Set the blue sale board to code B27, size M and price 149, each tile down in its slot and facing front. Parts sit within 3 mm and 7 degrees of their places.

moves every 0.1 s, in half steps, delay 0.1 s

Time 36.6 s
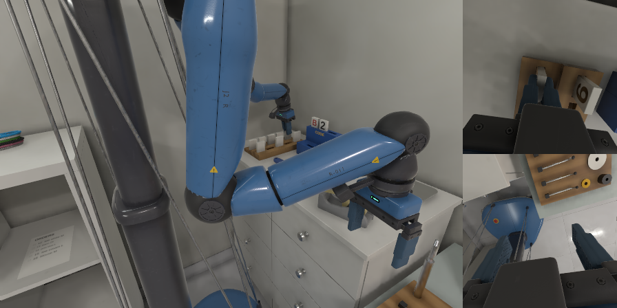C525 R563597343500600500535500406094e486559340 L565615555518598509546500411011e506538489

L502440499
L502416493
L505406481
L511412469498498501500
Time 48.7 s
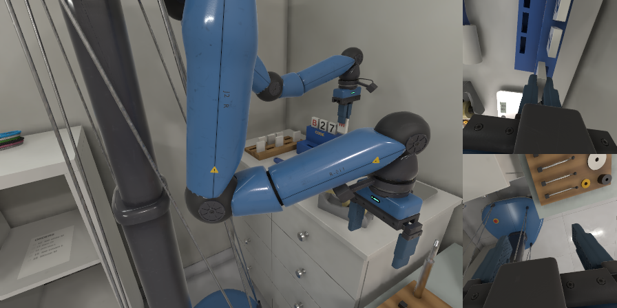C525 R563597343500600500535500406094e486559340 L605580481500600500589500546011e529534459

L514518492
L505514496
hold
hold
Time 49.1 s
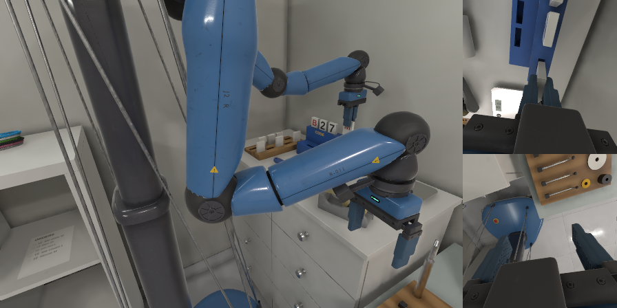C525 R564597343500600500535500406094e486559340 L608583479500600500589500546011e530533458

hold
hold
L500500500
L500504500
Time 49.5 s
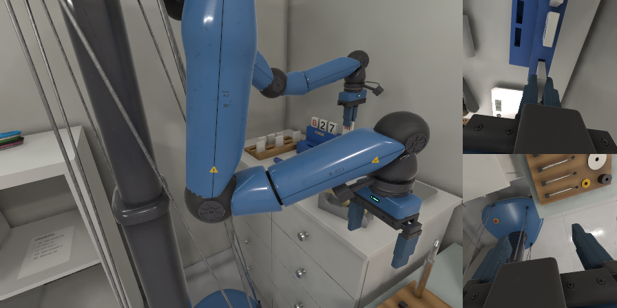C525 R563597343500600500535500406094e486559340 L607583479501600500589499546011e530534459

L500508500
L500510500
L498510501
L498510501
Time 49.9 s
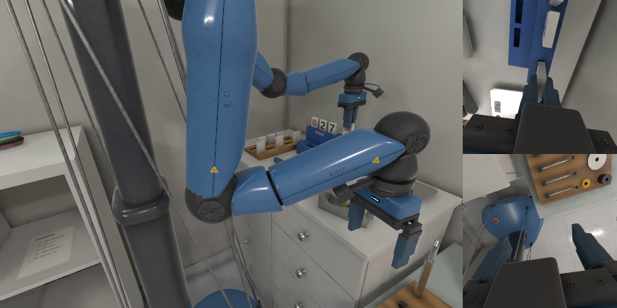C525 R563597343500600500535500406094e486559340 L608585479500600500589499546011e530534459

L500510500
L500510500
L500510500
L499512498
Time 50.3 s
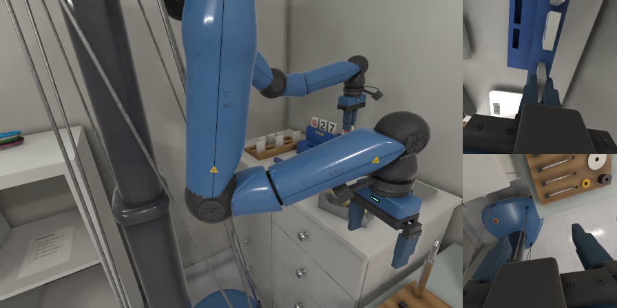C525 R563597343500600500535500406094e486559340 L608587479500600500589499546011e530534459

L499512498
L500510500
hold
hold
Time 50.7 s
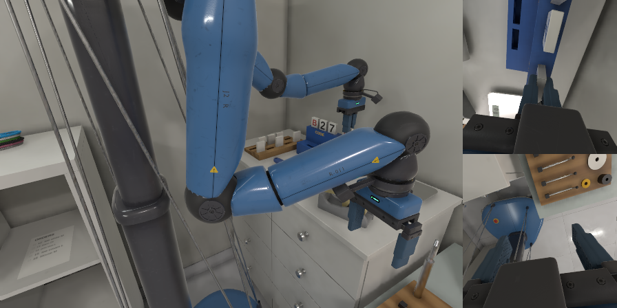C525 R563597343500600500535500406094e486559340 L608590479500600500589500546011e530534458

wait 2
L500500500501500502514
hold
L500498500500500500500
hold
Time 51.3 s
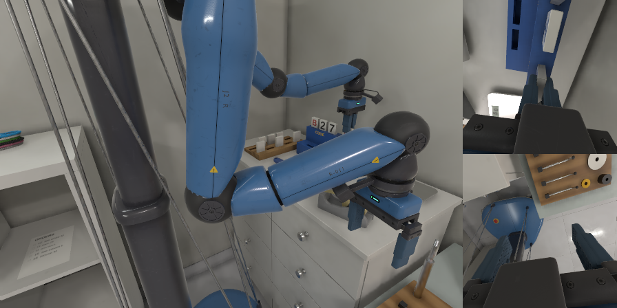C525 R563597343500600500535500406094e486559340 L608590479500600501589500546018e530534458

L497500500
hold
L500492500
L501474502
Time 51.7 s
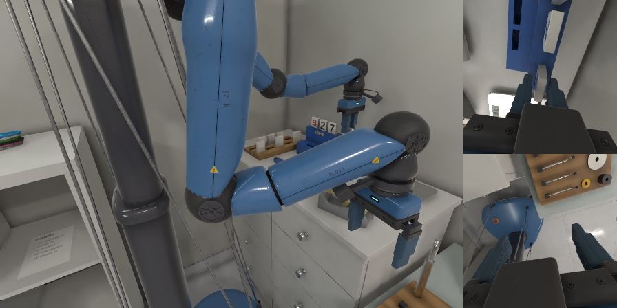C525 R563597343500600500535500406094e486559340 L607590479500600500589500546025e530534458

L490458510
L472448526499500498500
L460460536499512498513
L459484539500534500500
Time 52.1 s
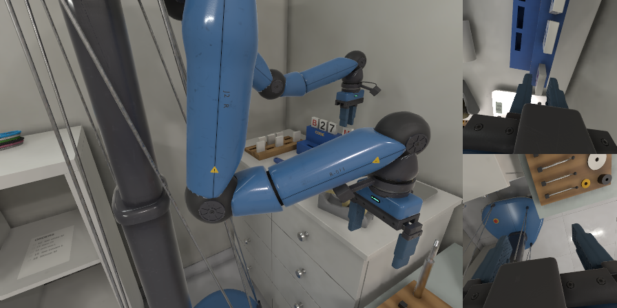C525 R564597342500600500535500406094e486559340 L604580483501600500589499545025e527536460

L451506545500550503500
L438518558501552502500
L429524565500550500500
L425522570500550500500
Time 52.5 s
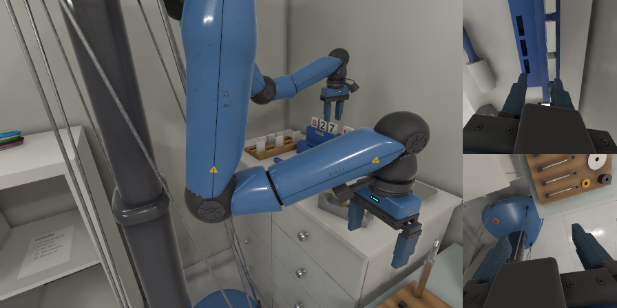C525 R563597343500600500535500406094e486559340 L592582494501600500599499510038e518542464

L424520571501550502500
L424522569501550502500
L426522567501550502500
L427522569501550502500
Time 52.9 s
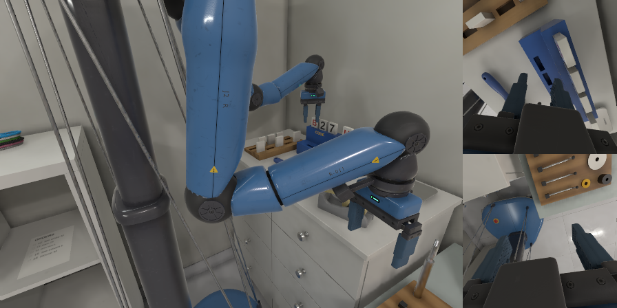C525 R563597343500600500535500406094e486559340 L577586508501600500597499477038e510546468

L427522569501552502500
L425522570500552503500
L427522566500550503500
L434518561500552500500
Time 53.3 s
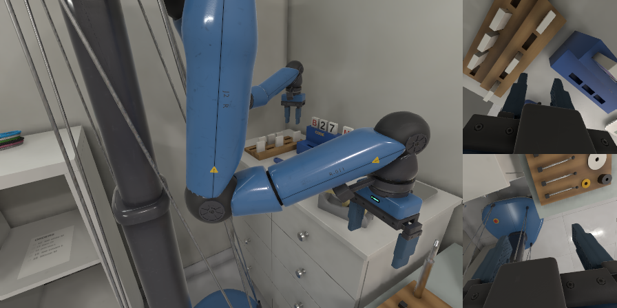C525 R563597343500600500535500406094e486559340 L559592525500600499578500437038e500549473

L445516550502552499500
L461512535501550502500
L471512528501538502500
L469516529
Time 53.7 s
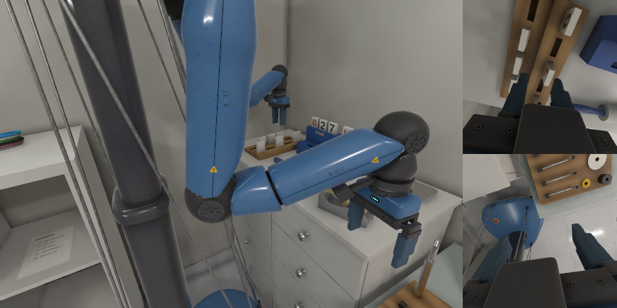C525 R563597343500600500535500406094e486559340 L548595536500600499549500413038e496549476

L469526529
L472532526500500500500
L479536519
L489534509
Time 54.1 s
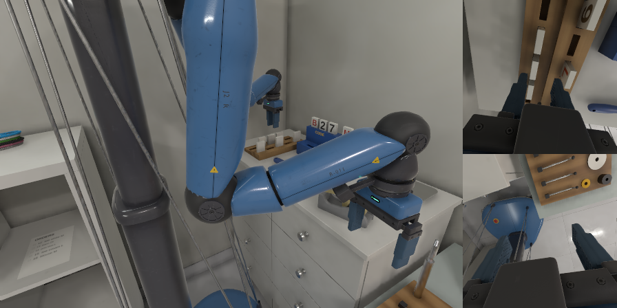C525 R563597343500600500535500406094e486559340 L542601542500600499546499411038e494549478

L497524502
L498510501
L500502500
hold
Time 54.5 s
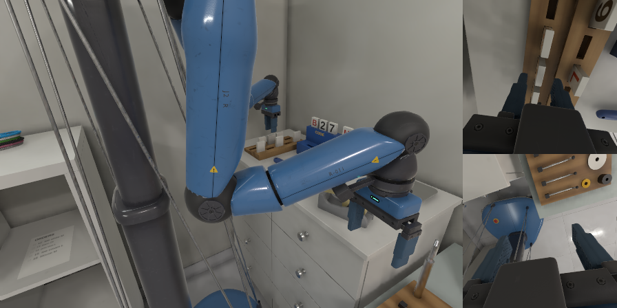C525 R563597343500600500535500406094e486559340 L541606542500600500546500411038e494549478

hold
L500510500
L500522500
L500530500
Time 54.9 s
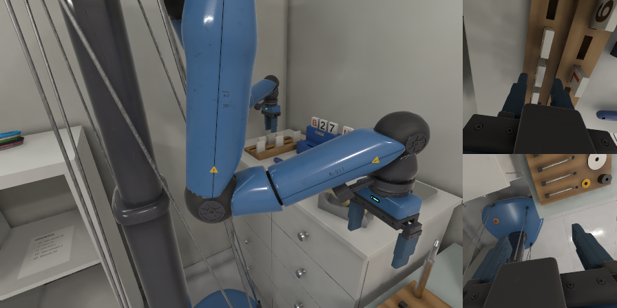C525 R563597343500600500535500406094e486559340 L541608542500600500546500411038e494549478

L499534498
L499532498
L500526500500500500462
L500514500
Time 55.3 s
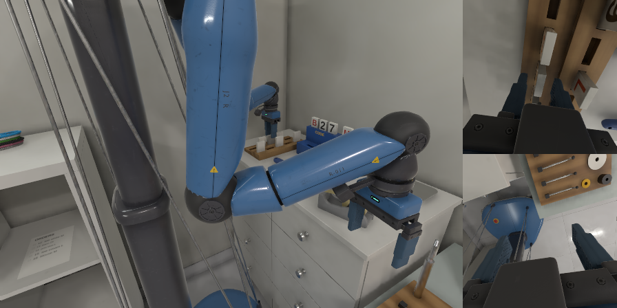C525 R563597343500600500535500406094e486559340 L541615542500600499546499411038e494549478

hold
hold
hold
hold
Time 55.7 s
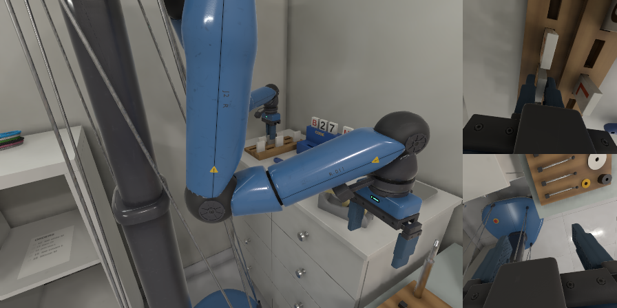C525 R563597343500600500535500406094e486559340 L541616542500600499546500411012e494549478

L500496500
L500484500
L500466500
L503440498
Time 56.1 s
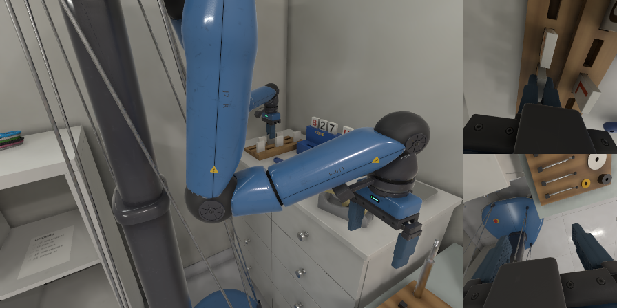C525 R563597343500600500535500406094e486559340 L541614542500600500546500411011e494549478

L508420491
L522422476
L533438464500496500500
L534462466500474500500
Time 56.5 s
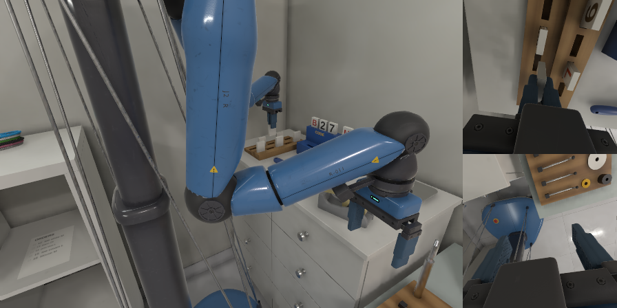C525 R563597343500600500535500406094e486559340 L543599540500600500546500411011e494550477

L528484471500452500500
L528494474500442500500
L530498470500440500500
L538500461499440498500
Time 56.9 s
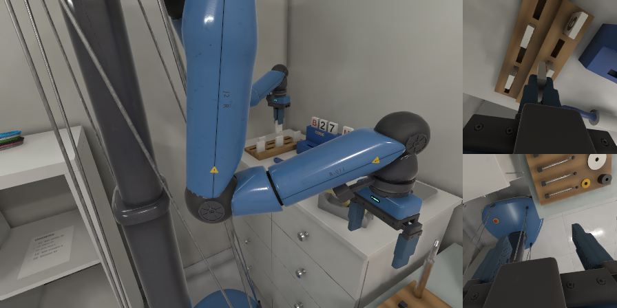C525 R563597343500600500535500406094e486559340 L551594532500600500575500433011e498550474

L546502452499440498500
L551502448500440500500
L552502447500440500500
L551502448499440498500
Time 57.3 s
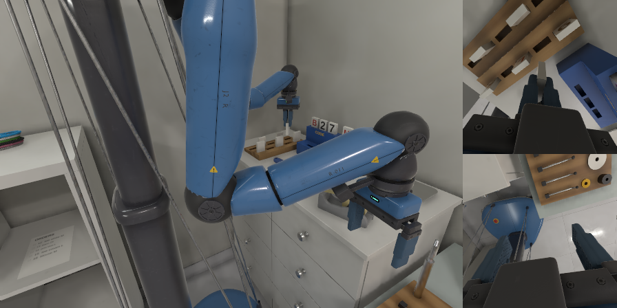C525 R563597343500600500535500406094e486559340 L561595521500600500596500474011e502550470

L549502449499440498500
L545502453499440498500
L538502458500440500500
L530502470500444500500
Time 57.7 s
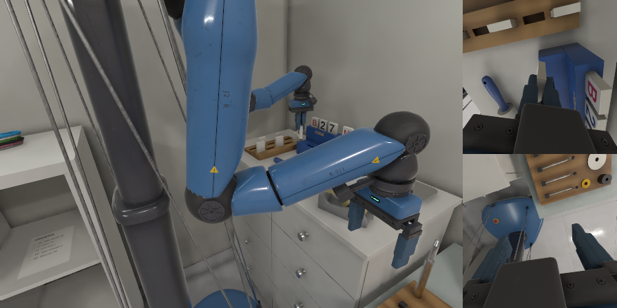C525 R563597343500600500535500406094e486559340 L571595510500600500598500519011e506549467

L521502478500454500500
L520506480499474498500
L522510476
L518516481
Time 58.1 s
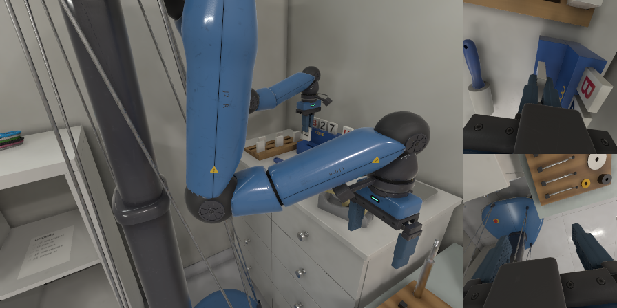C525 R563597343500600500535500406094e486559340 L577597505500600500589500546011e508548465

L509520488
L504512495502500499500
L500504500
L498500501500500500500
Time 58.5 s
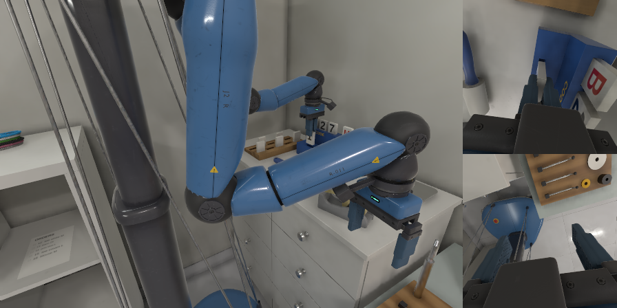C525 R563597343500600500535500406094e486559340 L579600503500600500589500546011e509548464

hold
hold
L502502499
L503508500
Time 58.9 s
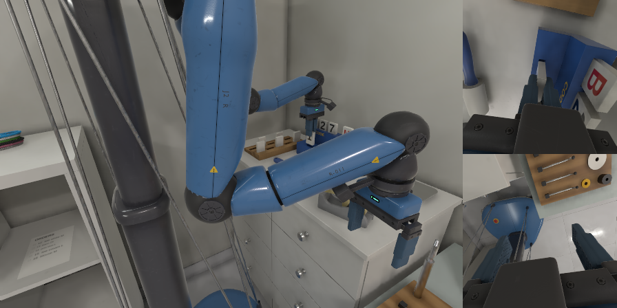C525 R563597343500600500535500406094e486559340 L579600503500600500589500546011e509548465

L501510502
L500510500
L499510498
L499510498
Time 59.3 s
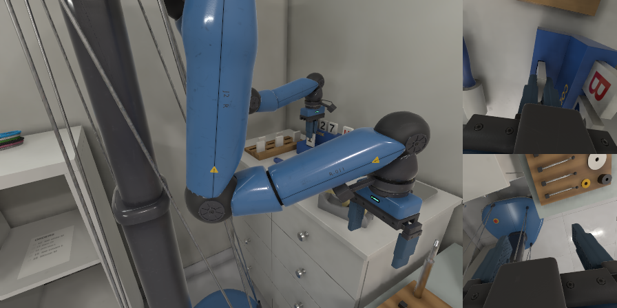C525 R563597343500600500535500406094e486559340 L579602503500600500589500546011e509548465

L500510500
L500510500
L500510500
L500512500
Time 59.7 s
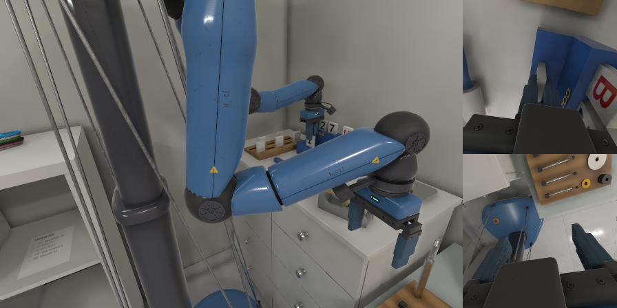C525 R563597343500600500535500406094e486559340 L579605503500600500589500546011e509548465

L500510500
hold
hold
hold
L500500500500502500514
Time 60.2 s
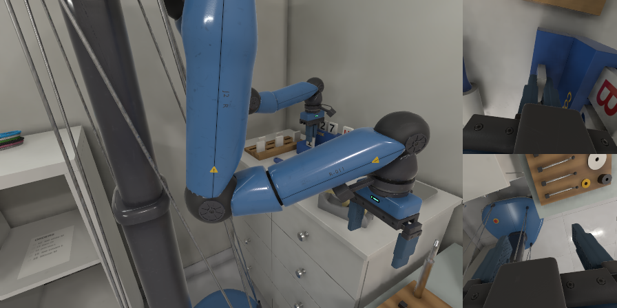C525 R563597343500600500535500406094e486559340 L579606503500600500589500546011e509548465

hold
hold
hold
hold
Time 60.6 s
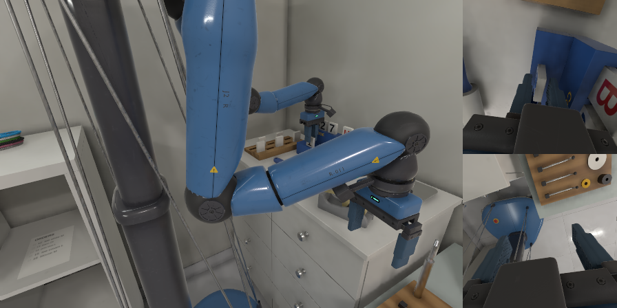C525 R563597343500600500535500406094e486559340 L579606503500600500589500545025e509548465

hold
L497490500
L498474501
L494450502500498500500
L485424504
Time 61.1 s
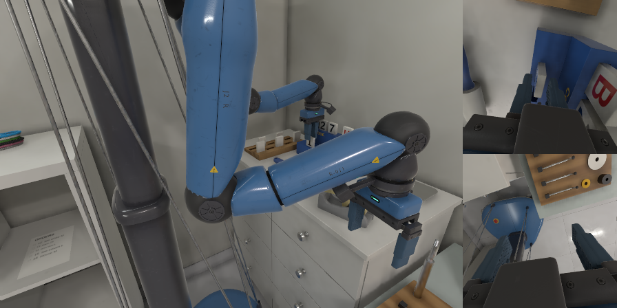C525 R563597343500600500535500406094e486559340 L579600503500600500589500545025e508548465

L472428506500508500513
L461456508500524500500
L453484508498540501500
L449502509500554503500
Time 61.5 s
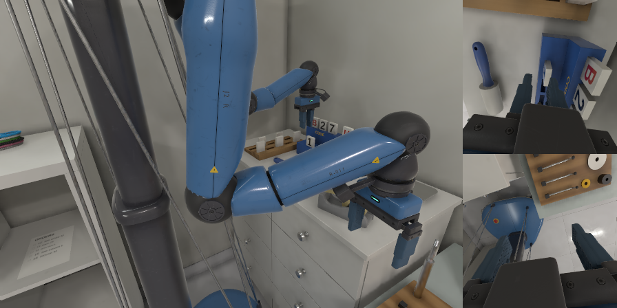C525 R563597343500600500535500406094e486559340 L572590504501600500594499534025e506550465

L443512511501564502500
L433518514500564500500
L424520516500564500500
L421520516501564502500
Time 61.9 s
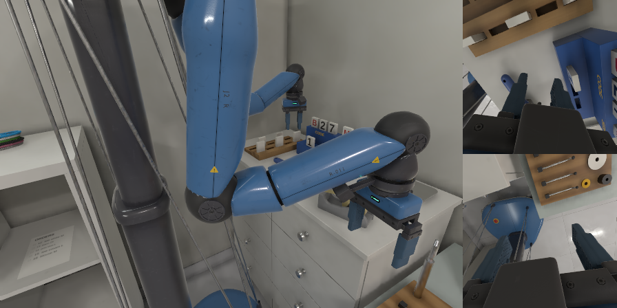C525 R564597343500600500535500406094e486559340 L556593508501600500598499481038e494555462

L423520514501564502500
L424520516500564503500
L433516514500564503500
L447512510500566500500
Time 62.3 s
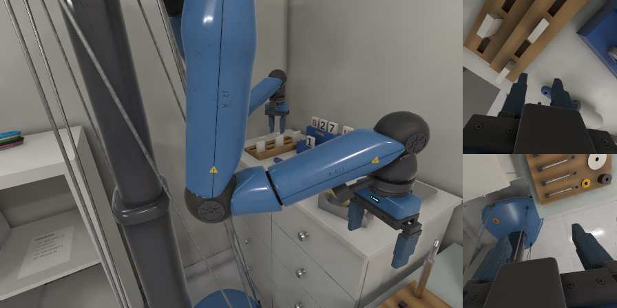C525 R563597343500600500535500406094e486559340 L540598511500600500578500437038e484558458

L459512509500562500500
L465510507501552502500
L465512507501538502500
L459518509
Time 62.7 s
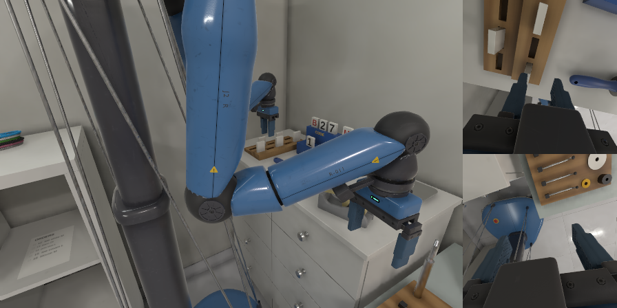C525 R563597343500600500535500406094e486559340 L531600513500600500547500412038e479559455

L461524508
L474526505500500500500
L487522503
L496512501
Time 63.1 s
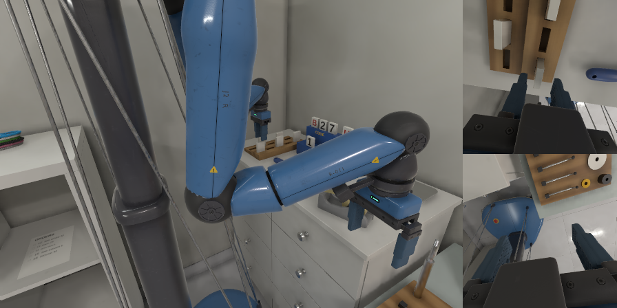C525 R563597343500600500535500406094e486559340 L525606514500600500546500411038e476560453

hold
L500498500
hold
L500506500
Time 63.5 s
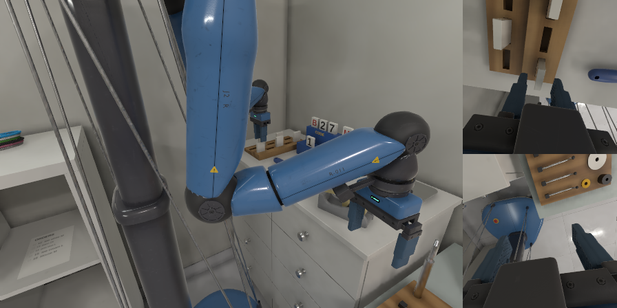C525 R563597343500600500535500406094e486559340 L525606514500600500546500411038e476560453

L500520500
L500530500
L498532501
L497522500500500500462
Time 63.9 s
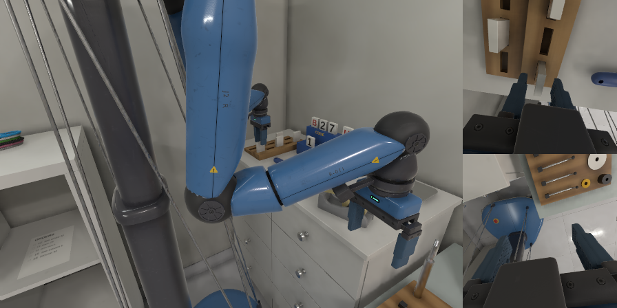C525 R563597343500600500535500406094e486559340 L525612515500600500546500411038e475560452

L499510498
hold
hold
hold
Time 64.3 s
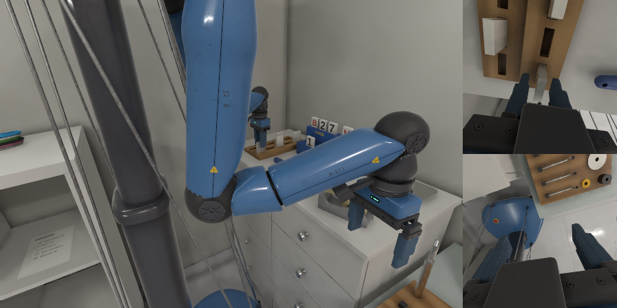C525 R563597343500600500535500406094e486559340 L525613514500600500546500411019e475560452

hold
hold
hold
L500490500
L500474500
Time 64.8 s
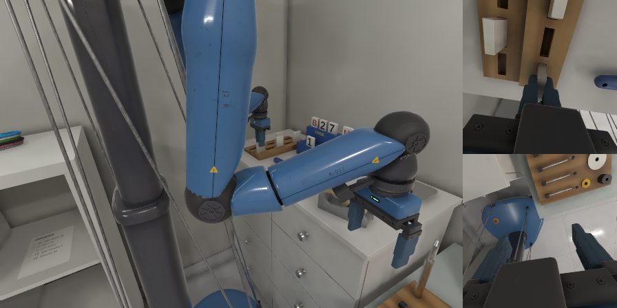C525 R563597343500600500535500406094e486559340 L525613514500600500546500411011e475560452

L511454494
L531440484
L543446477500484500500
L542470475500458500500
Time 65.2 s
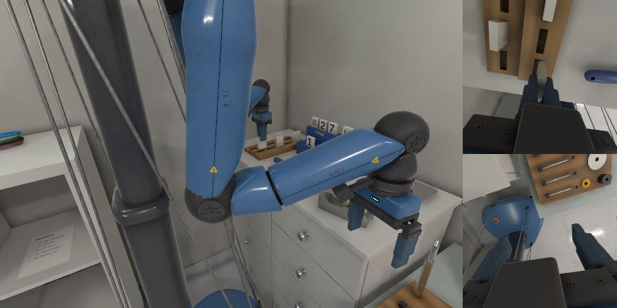C525 R563597343500600500535500406094e486559340 L529602512500600500547500412011e478560453

L543486474500440500500
L549492472499436498500
L558492468499436498500
L565494463499436498500
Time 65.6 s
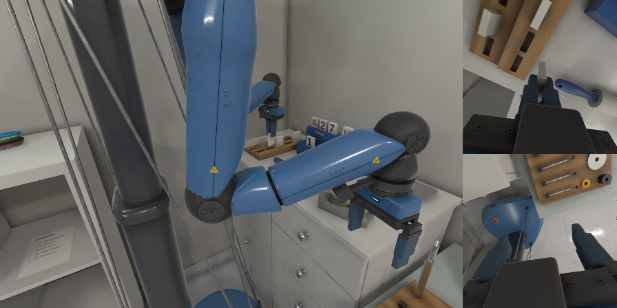C525 R563597343500600500535500406094e486559340 L539599506500600500580500441011e482559454

L568494460499436498500
L569492459500434500500
L566492461500434500500
L558494468499436498500
